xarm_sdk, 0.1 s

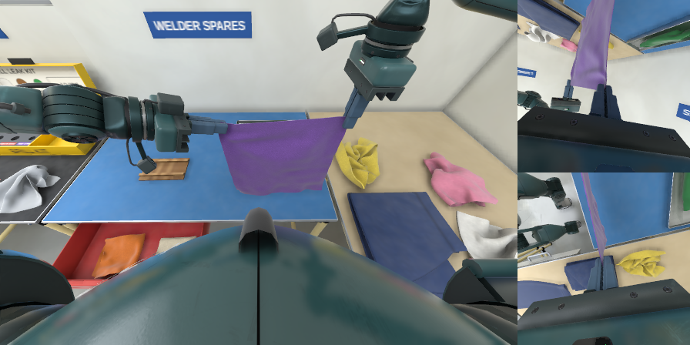R 404 -183 1127, 0 1 -100, 100 0 0, 2. L 403 80 1113, 42 -81 -40, 89 46 0, 2. Base. Head 0 52. Camera 105 0 1336, 62 0 -78, 0 -100 0
right.set_servo_cartesian([404.2, -182.9, 1126.8, 179.8, -0.7, 90.1])
right.set_gripper_position(15)
left.set_servo_cartesian([402.9, 80.0, 1113.2, 179.3, 66.2, 116.6])
left.set_gripper_position(15)
base.move(0.0, 0.0, 0.0)
head.move(-0.1, 51.7)

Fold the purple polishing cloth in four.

right.set_servo_cartesian([404.2, -183.0, 1126.9, 179.8, -0.8, 90.0])
right.set_gripper_position(0)
left.set_servo_cartesian([402.8, 80.0, 1113.1, 179.2, 66.1, 116.5])
left.set_gripper_position(24)
base.move(0.1, 0.0, 0.0)
